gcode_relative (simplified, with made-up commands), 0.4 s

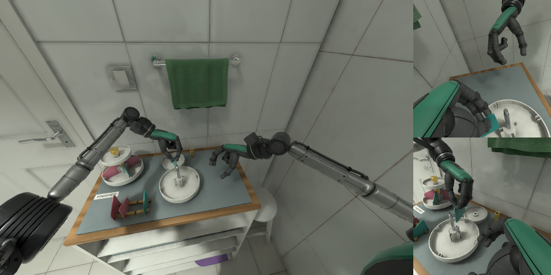R 435 -120 164, -17 55 -82, 95 31 1, 51, tips 15 14 124, 24 80 126, 6 80 126, -10 40 66, -21 39 59. L 527 38 152, -35 -15 -92, -27 96 -5, 0, tips 15 -38 124, 24 -53 125, 6 -52 125, -10 -41 58, -22 -41 52. Base. Camera 115 -17 554, 79 -15 -60, -17 -98 1

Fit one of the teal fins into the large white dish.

T2 G91 G1 X-1.8 Y-1.2 Z-1.1
